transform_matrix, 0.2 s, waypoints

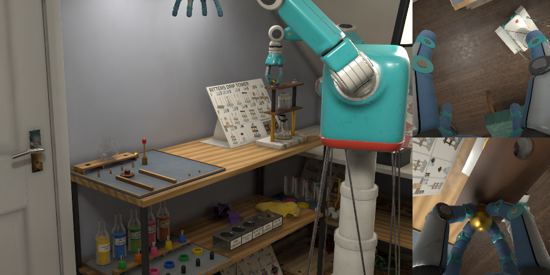R 410 -538 1156, 2 -2 -100, -80 60 -2, 20, tips 0 -17 123, 16 0 123, 0 16 123, -17 0 122. L 504 240 1467, 0 0 -100, 0 -100 0, 126, tips 0 73 123, 73 0 123, 0 -73 123, -73 0 123. Base. Camera -50 1853 1493, 30 -92 -24, -95 -31 0
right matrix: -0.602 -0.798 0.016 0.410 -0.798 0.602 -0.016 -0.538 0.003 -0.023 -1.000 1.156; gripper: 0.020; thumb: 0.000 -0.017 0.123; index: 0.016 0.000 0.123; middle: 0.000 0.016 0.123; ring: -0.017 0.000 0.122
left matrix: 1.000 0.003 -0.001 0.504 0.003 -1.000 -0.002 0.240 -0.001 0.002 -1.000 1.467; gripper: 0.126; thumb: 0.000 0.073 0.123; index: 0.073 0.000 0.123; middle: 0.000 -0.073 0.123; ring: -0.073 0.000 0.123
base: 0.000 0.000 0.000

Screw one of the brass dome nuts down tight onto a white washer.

right matrix: -0.906 -0.422 0.006 0.411 -0.422 0.906 -0.022 -0.539 0.004 -0.022 -1.000 1.157; gripper: 0.005; thumb: 0.000 -0.005 0.117; index: -0.001 -0.001 0.113; middle: 0.000 -0.001 0.114; ring: -0.001 -0.001 0.114
left matrix: 1.000 0.003 -0.002 0.504 0.003 -1.000 -0.002 0.240 -0.002 0.002 -1.000 1.467
